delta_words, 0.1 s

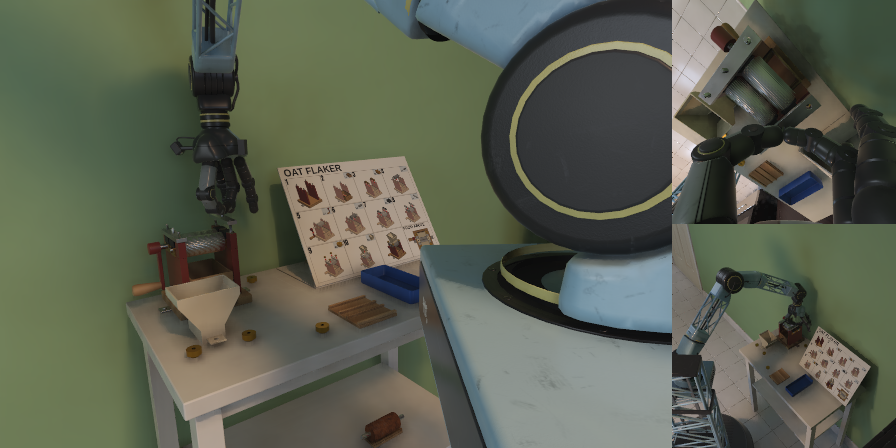R -249 168 914, -1 100 -2, 23 2 97, 0, tips 0 -13 159, 30 95 176, 0 9 161, -30 94 176. Base. Camera 1155, -1 22 98, 100 4 0

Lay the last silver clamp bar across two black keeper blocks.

R down 5t500515490i500500500m500477484r500501500 B500500500
